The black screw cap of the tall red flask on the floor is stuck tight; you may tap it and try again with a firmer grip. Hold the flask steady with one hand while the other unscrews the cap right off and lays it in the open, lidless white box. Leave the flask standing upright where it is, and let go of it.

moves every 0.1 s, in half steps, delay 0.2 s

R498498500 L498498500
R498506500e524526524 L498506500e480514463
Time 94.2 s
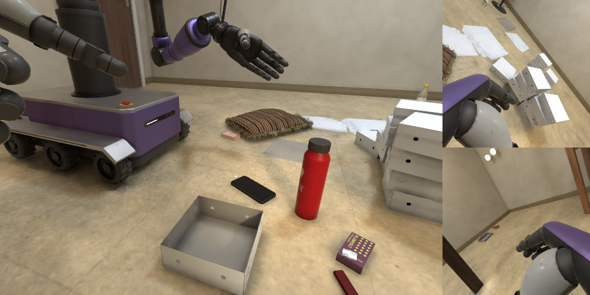C524 R460507318589545501503497400168t526482716i537682718m507683719r478684713l451681680e278487389 L542506486534531411419462455168t526518716i537318718m507317719r478316713l451319680e405509616

R496524501e545562574 L496522501e434536410
R496542501500500502500e559586602 L496544501500500502500e413552377
R496552501e568588606 L496554501e411550369
R498548502e569582600 L498550500e420540371
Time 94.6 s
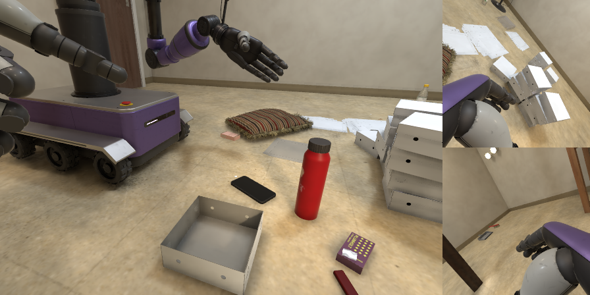C524 R460513318588547502504497400168t526481716i537682718m507683719r478684713l451681680e283496402 L541512486532533411419461456168t526519716i537318718m507317719r478316713l451319680e394515602

R498542500e565572585 L498542502e436534383
R500534500e565568572 L500534500e449530387
R502518498499504496500e565566562 L502516500e463526389
R502506500e560550553 L504502499500496498500e473512399
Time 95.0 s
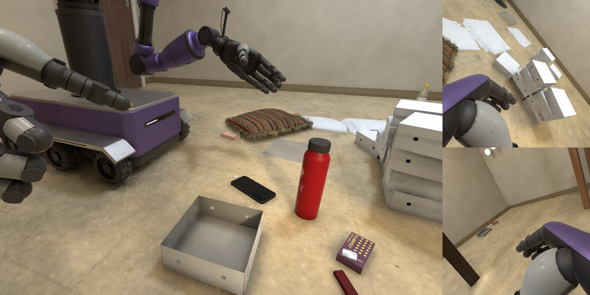C524 R460523318589546503504497400168t526481716i537682718m507683719r478684713l451681680e293511418 L541522486532532411418462457168t526519716i537318718m507317719r478316713l451319680e380523580

Re542526532 Le487500435
R500492500
L498502500
hold
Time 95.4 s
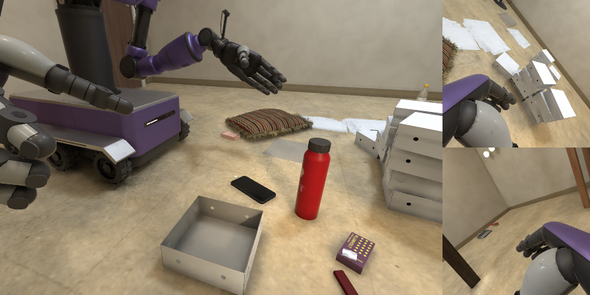C524 R460523318589545502503497400168t526481716i537682718m507683719r478684713l451681680e299516425 L542522486533531411418462456168t526519716i537318718m507317719r478316713l451319680e376524568

R500500502t500504501i500496501m500496500r500496500l500497502 Lt500496501i500504501m500504500r500504500l500503502
R510498509498500502500t500511501i500488501m500488500r500488500l500491505e514510489 L503502493502500500500t500489501i500512501m500512500r500512500l500509505e517506507
R525496516499500506500i500487501m500488500r500488500e518512475 L506506485502502498500t500489501i500513501m500512500r500512500e530512519
R545494529500500512500t500513500i500489500m500488500r500488500l501493504e534522460 L510512474504504497500t500487500i500511500m500512500r500512500l500507504e544516531
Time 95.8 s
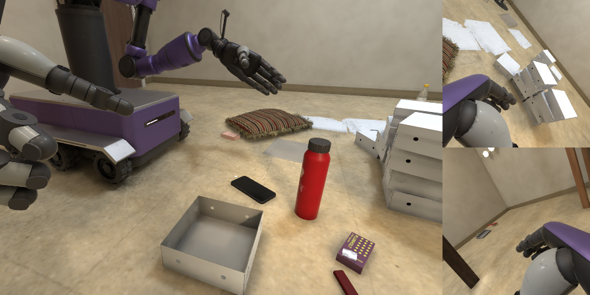C524 R461523318589546501503497400165t526486717i537676720m507678719r478679713l451677682e299516425 L542523485534532411419463455165t527514717i537324720m507322719r478321713l451323682e377525568

R563492538499498518500t500512500i500489500m500488500r500488500l501491504e547528441 L513518467508506497500t500488500i500511500m500512500r500512500l501509504e560518543
R577488546499496520500t500513500i500489500m500488500r500488500l501490504e554528412 L517524457509508494500t500487500i500511500m500512500r500512500l501510504e578520552
R584490551500496522500t500513500i500489500m500488500r500488500l500489504e559526379 L520526448509510494500t500487500i500511500m500512500r500512500l500511504e593520560
R586492553500494522500t500513500i500489500m500488500r500488500l500488503e567522353 L523532443509512494500t499487500i500511500m500512500r500512500l500512503e605518558
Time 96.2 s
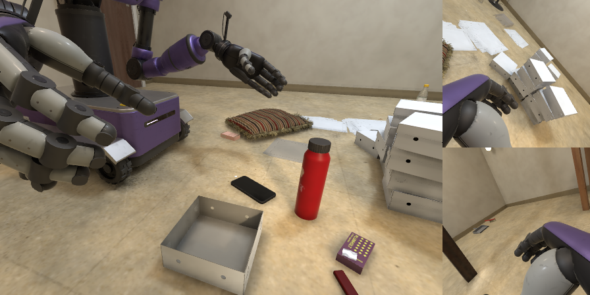C524 R473523326583556500502496400132t527503717i537660720m507662719r478662713l452664688e308521417 L545526478531535412416467457132t527497718i537340720m507338719r478338713l452336688e387528577

R586492553500492522500t500512500i500489500m500488500r500488500l499488501e587520364 L523530441509512494500t500490500i500511500m500512500r500511500l499505501e613512556
R585496551502492522500t500511500i500489500m500488500r500488500e610520396 L521530444511512494500t500491500i500504500m500502500r500505500l499499499e614506552
R585494551502490522500t500510500i500489500m500488500r500488500l499497498e619514399 L521530446511512494500t500499500i500501500m500502500r500502500l498493498e615500544
R586496553502490524500t500502500i500499500m500499500r500495500e627508412 L521530446512512496500t500493500i500504500m500503500r500502500l498496498e620496539
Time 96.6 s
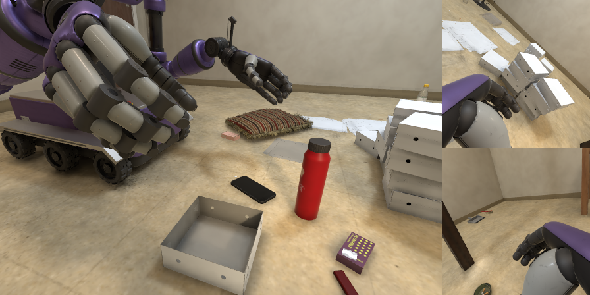C524 R491522337573568498501495400102t526518717i537646720m507647719r478647713l452645692e328527398 L550534465526541412411474462105t526483718i537352720m507352719r478351713l454353694e407530588

R586498553502490524500t501514499i500493499m500497499r500496500l500497499e641506448 L521532444512512496500t501480499i500513499m500509499l498496498e623490534
R588498552502490524500t500503500i500496500m500497500r500498500e646504478 L523530443512512496500t500497500i500501500m500501500l499497498e617486521
R588498552502492524500e647496492 L523534443512512496500t500507500i500497500m500499500l499494497e595488498
R588498554502492524500t500503500i500497500m500499500e644490500 L521532442511512494500l498494497e594484494
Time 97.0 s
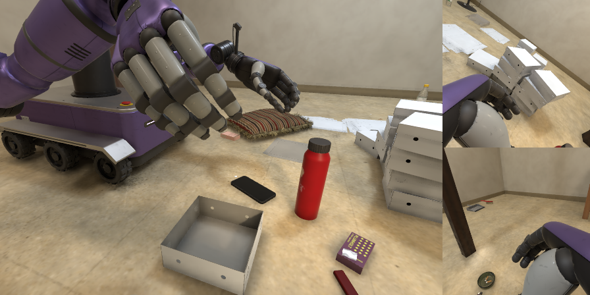C524 R508523349560580499504495400084t527530717i537638719m507641719r478640713l452643691e357529389 L555542452521547414408481467085t527469717i537360719m507356719r478353713l453355694e430529594

R586500553502494522500t500499500i501500500m500499500e639482507 L519532442511512494500l498494497e591482489
R586502553504494522500i500501500e632476513 L521532444512512496500t500502500e575484473
R586502553502494522500e625470518 L519530442512512496500e561486462
R586504553501494520500e619464521 L519530442511510494500e553488455
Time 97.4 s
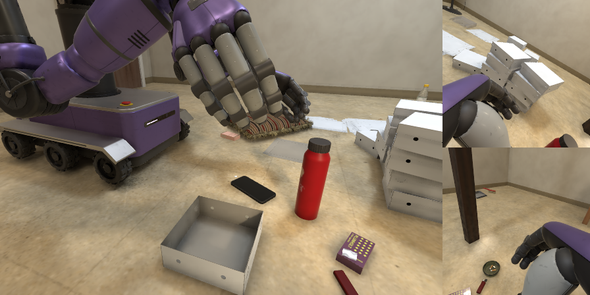C524 R528525362543590500507497400084t527527717i537637720m507638719r478639713l452642691e388525392 L560551437515554417404488475103t526483718i537354720m507354719r478353713l452349691e447526591

R586506553501496520500e613460524 L519532442511510494500e546488450
R584510553501496520500e607454521 L517534442512510496500e544486446
R584510553499496518500e603444495 L515532443511510494500e541484444
R584516553501496518500e600436477 L515532445511508494500e537484443
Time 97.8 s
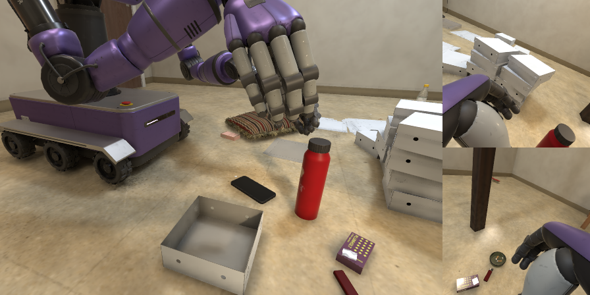C524 R546528374526597500509498400085t527527717i537638720m507638719r478639713l452642691e414516397 L564559424511560421402494482103t526483718i537354720m507354719r478353713l452349691e457523582

R581522549501496518500e600428467 L513534447511508494500
R577528546503494518500e593422462 L510530452509508494500
R570532541505494515500e584420468 L507526458510506496500
R554536530506494513500e564434481 L505520467
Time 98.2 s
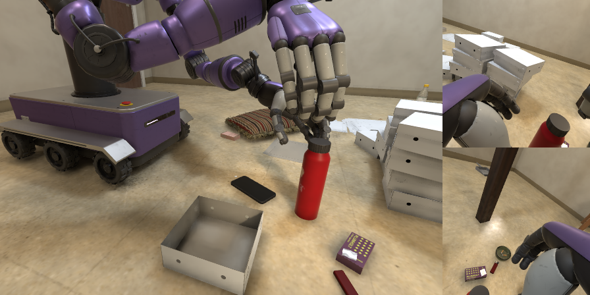C524 R561533384511599497509496400085t527527717i537638720m507638719r478639713l452642691e438499392 L567567414508565424401499489103t526483718i537354720m507354719r478353713l452349691e465520572

R536536520508496509500e543454491 L502516473
R518532511507496503500e521478490 L499514484502498500500
R507522505506496499500e504492487 L500508488
R500510500
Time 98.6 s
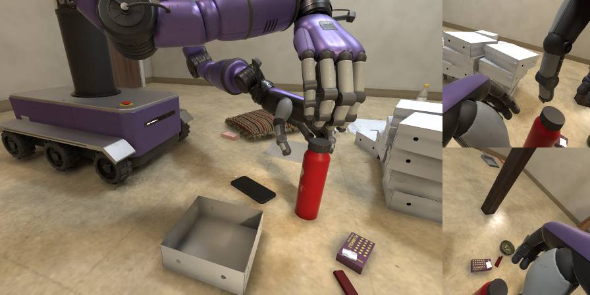C524 R569541389499600497510498401085t527527717i537638720m507638719r478639713l452642691e450486391 L568572409507567426400499491103t526483718i537354720m507354719r478353713l452349691e467519565

L500498498
hold
hold
R500498500
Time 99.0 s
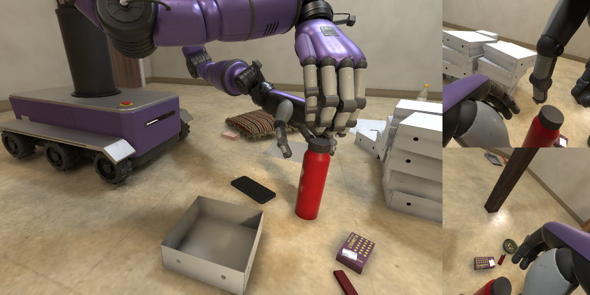C524 R569542389500600499511499401085t527527717i537638720m507638719r478639713l452642691e449487389 L568572408507567426400500490103t526483718i537354720m507354719r478353713l452349691e466518564

hold
R500496500 L498496500
L498494500
hold
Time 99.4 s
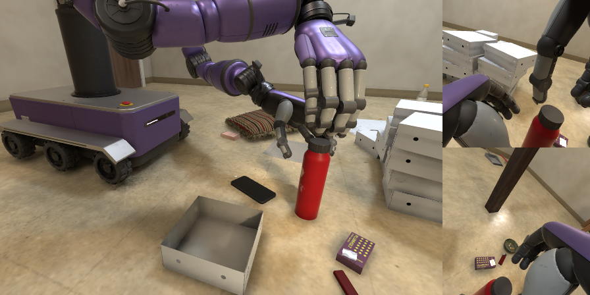C524 R569542389501600500512500401085t527527717i537638720m507638719r478639713l452642691e449487389 L568572408507567426401500490103t526483718i537354720m507354719r478353713l452349691e466519564

hold
hold
R498502502t500505500i500495500m500495500r500495500l500493500 L497504494t500494500i500505500m500505500r500505500l500505500
R496508503 L498512486
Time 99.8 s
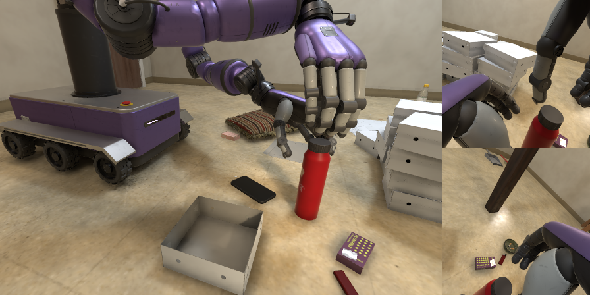C524 R569542389501600500512500401085t527527717i537638720m507638719r478639713l452642691e449487389 L568572408507567426401500490103t526483718i537354720m507354719r478353713l452349691e466519564

R496522503i500495500m500495500r500495500l500493500e504494497 L498524474i500505500m500505500r500505500l500505500
R498532502t499503500i500495500m500495500r500495500l500494500e506490489 L500532465t500496500i500505500m500505500r500505500l500505500
R498538498t499503500i500495500m500495500r500495500l500494500e504496497 L503536457t500496500i500505500m500505500r500505500l500505500
R498540498t500503500i500495500m500495500r500495500l500494500e501502508 L503538455i500505500m500505500r500505500l500505500e505482434
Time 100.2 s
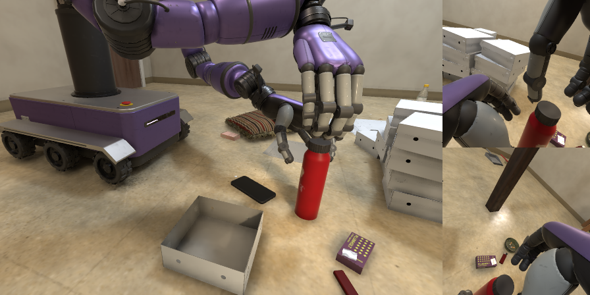C524 R569547390501600499511499401074t527532717i537632720m507632719r478633713l452634691e449486387 L568577402506567426400499491091t527477718i537360720m507359719r478359713l452356691e466518558

R498536500t500503500i500495500m500495500r500495500l500494500 L501534459t500496500i500505500m500505500r500505500l500505500e517478442
R498526500t500504500i500494500m500496500r500495500l500494500 L501526469t500496500i500505500m500505500r500505500l500505500e520476452
R500516502i500494500m500495500r500495500l500495500 L501516480i500505500m500505500r500505500l500505500e518480464
R500508500t500504500i500494500m500496500r500495500l500495500 L502506486t500496500i500505500m500505500r500505500l500505500e513484471
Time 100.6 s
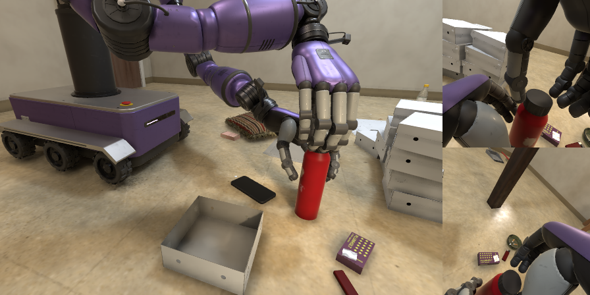C524 R569556389500600500511500401063t526535717i536625720m507625719r478626713l452626691e448488388 L569586393506567426400499491079t527472718i536366720m507366719r478365713l452363691e469514548

R498504500t500504500i500494500m500496500r500495500l500495500 L501504494t499496500i500505500m500505500r500505500l500505500e509488478
Rt500504500i500494500m500496500r500495500l500495500 Lt499496500i500505500m500505500r500505500l500505500e506492485
R498498500t500504500i500494500m500496500r500495500l500495500 Lt500496500i500505500m500505500r500505500l500505500
Rt500504500i500499500m500496500r500495500l500495500 Lt500501500i500506500m500505500r500505500l500505500
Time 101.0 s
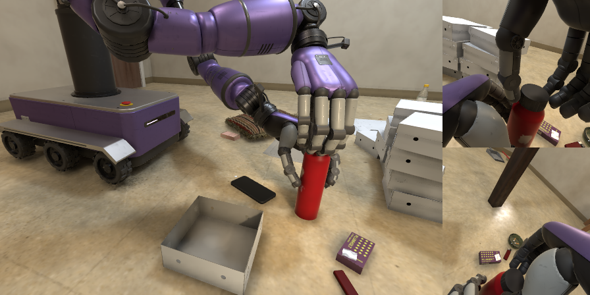C524 R569557389501600500512500401053t526540717i536618720m507620719r478620713l452619691e448488388 L569587391507567426401500490069t526468718i536373720m507373719r478372713l452369691e471512546

R498498500t500499500m500496500r500495500l500496500 Lt500501500i500506500m500505500r500505500l500505500
Rt500499500m500496500r500495500l500496500 Li500506500m499500500r500505500l500505500
Rm500495500r500495500l500496500 L498498500t501483497i500506498m500502499r500505500l500504500
Rt501510499i500494499m500499500r500498500l500501500 Lt503466494i500513497m500506498
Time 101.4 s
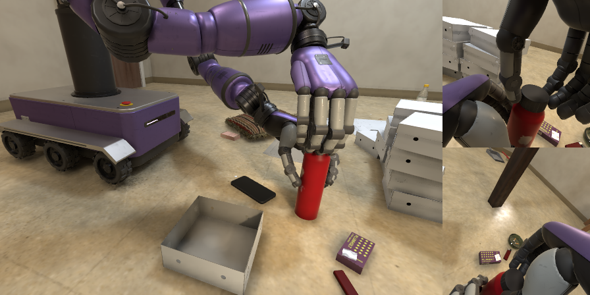C524 R569557389501600500511500401050t526540718i537617720m507615719r478613713l452614691e448488388 L570587391507567426401500490065t526469718i536378720m507377719r479378713l452375691e471512546

Rt502527494i500486496m500496498r500499500 Lt504454489i499520494m501510497
Rt503541489i499479494m500493497 Lt504458490m500511497
Rt503543487i499477493m500490496 Lt504457489i499525494m500514497r500502500l500503500
Ri499475493m500488496r500499500l500498500 Lm500514496
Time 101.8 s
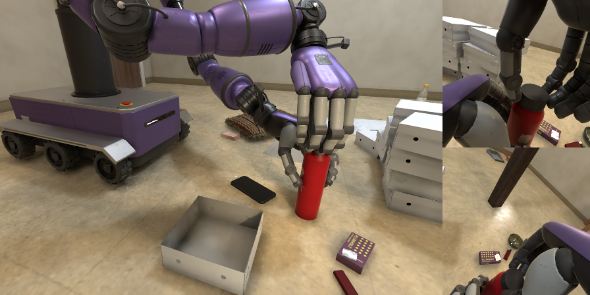C524 R569557390501600500512500401045t527544717i537616720m507615719r478611713l452615691e448488388 L569587391507567426401500490060t526463717i536377719m507376719r479381713l452377691e471512546

hold
R498502498500498500500 L502500502e508492488
R498506498500496500500r500499500 L502504502e512488490
R498510500500492500500 L503506504e515488491
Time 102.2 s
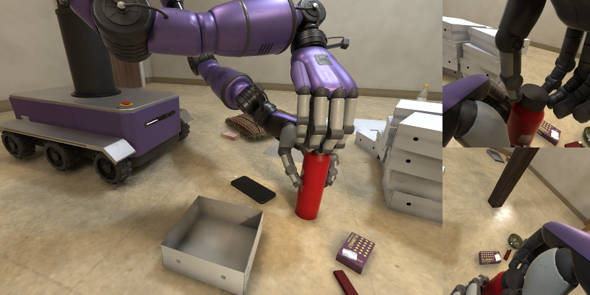C524 R569557389501600499512499401044t527545717i538616720m506615719r478610713l451613691e447489388 L569587391507567426400500490060t526464717i537378720m507377719r479383713l452380691e472512546

R498512500500488502500 L503508504500500500500e515490491
R496512501500482502500 Le511492490
R496512501502476500500 L501508504
R496512499502472500500
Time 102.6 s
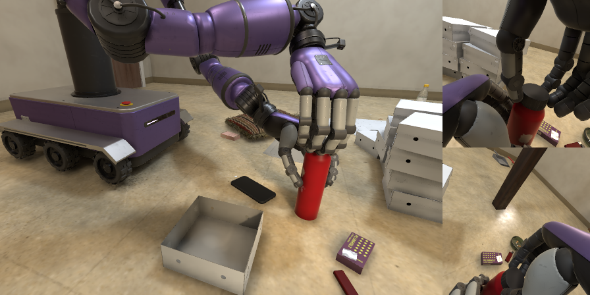C524 R570557390500600499521499402044t529545717i537617720m506615719r478609713l451613691e446489385 L569587391508567426401500490060t528464718i537378720m507378719r479383713l452380691e474511547

R496512499502470500500 Lt500457489m501512497
R498512500502470500500t496540488i499473492
R498510500502470502500
R498510500502470502500t491539488
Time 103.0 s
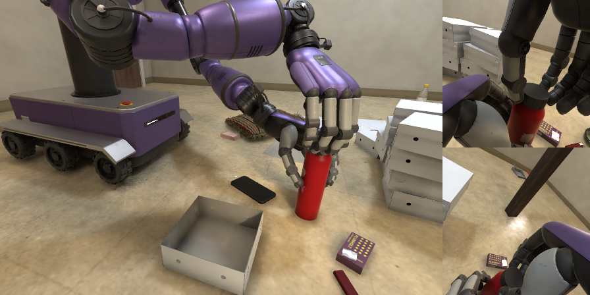C524 R569557389501600499542498409042t536546717i537617720m506612718r478609713l451613691e440493378 L570587391509567426401501489060t531464718i537378720m507378719r479383713l452380691e473511546

R496510501502470500500 Lt497457488
R496510501502468500500t486538488m502492497
R498510500502466500500e477500461
R498510500502464502500t484538488e477498457 Lt494457488m501510498
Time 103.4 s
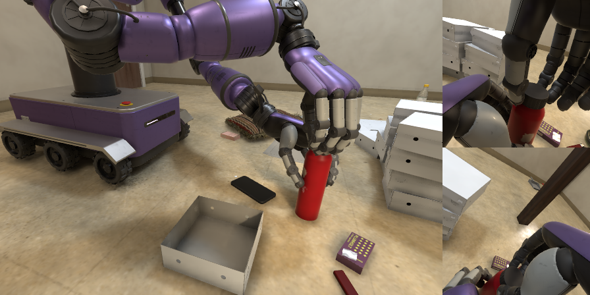C524 R569558389501600499559499419041t538547717i537617720m506611718r478609713l451613691e436494371 L570588391510567426401501487059t532464718i537378720m507379718r479383713l452380691e473511545

R496510499502462502500e475500458
R496508499502460500500t482539488e472500456
R496506499502456500500t481538488 Lt492459489m501512497
R498504498502444502500t479538487
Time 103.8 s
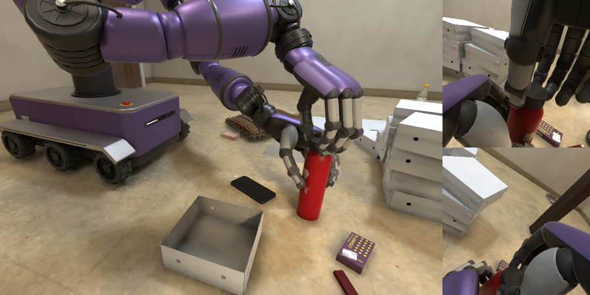C524 R569558390501600498574499433041t539547717i537617720m506611718r478609713l451613691e431493362 L570588391510567427401501487058t533463718i536378720m507377719r479383713l452380691e472511544

R498504498502432502500 Lt491459488
R497502496502424500500t478538487e465474423
R495502495504424499500t488538488m502488496
R494502491506428499500t510541488i498477493m500487496
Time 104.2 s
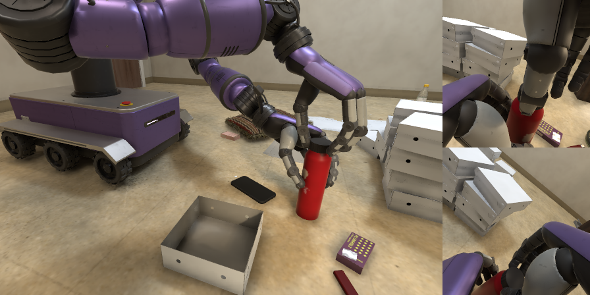C524 R570557391499600497596500473044t519546716i538614719m507617719r478609713l451613691e426489349 L570588390509567426401500488059t529462718i537378720m507376719r479383713l452380691e473511545

R496502488506436499500
R496500487506444499500 Lt493461489m500516496
R496500488506448501500
R498500490504450501500t501540487i497475492m501488496e526458486
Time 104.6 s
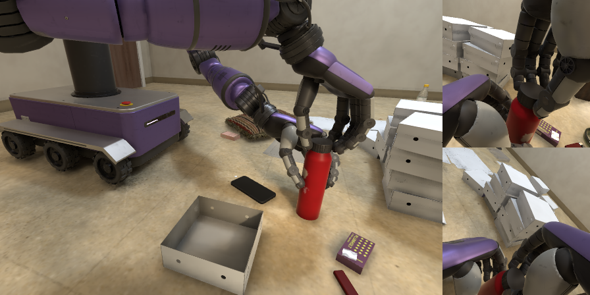C524 R569557390500600498596501529044t527546717i538616720m506616719r478609713l451613691e424480337 L570588390508567426401500489059t528461717i537377720m507375719r479383713l452380691e474511545

R499498492504450499500e534458494
R499498492502450500500e538472510
R501496492502452502500t499540487
R501496494502452502500
